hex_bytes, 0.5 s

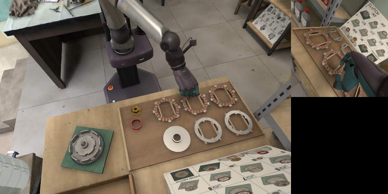R 143 630 422, 0 100 0, 59 0 -80, 17, tips 17 24 107, 17 70 108, 6 43 74, -10 40 66, -21 39 60. Camera 689, -5 84 54, 100 6 0

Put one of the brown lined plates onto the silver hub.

82980784B7FF7FF7F4D2B800800800800800800800800800800800800800800800
